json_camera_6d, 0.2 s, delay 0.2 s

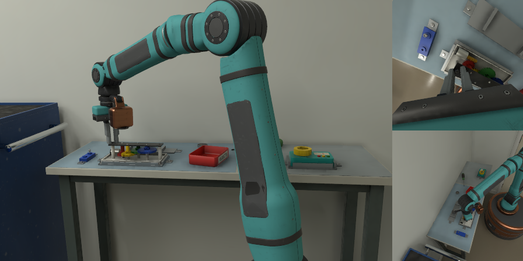R -288 32 1268, 3 98 22, 84 -14 52, 15. Camera 379, -2 -98 -22
{"arm": {"position": [-0.288, 0.032, 1.268], "rotation": [-0.537, -0.169, 0.827, 0.843, -0.137, 0.519], "gripper": 0.015}}

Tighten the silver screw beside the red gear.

{"arm": {"position": [-0.287, 0.032, 1.268], "rotation": [-0.569, -0.163, 0.806, 0.822, -0.145, 0.551], "gripper": 0.000}}
